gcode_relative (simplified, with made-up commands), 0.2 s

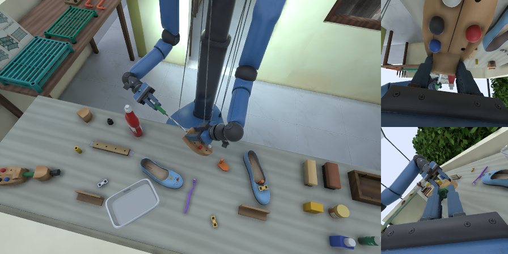R 456 -125 217, 47 88 2, 76 -39 -52, 17. L 509 77 173, -9 -73 -68, 97 -22 11, 48. Base. Camera 941 181 980, -49 -13 -86, -34 94 5

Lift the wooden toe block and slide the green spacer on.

T1 G91 G1 X1.5 Y4.4 Z-1.7 A0.0 B0.0 C0.0 S0.5
T2 G91 G1 X0.0 Y0.0 Z0.0 A0.0 B0.0 C0.0 S37.9
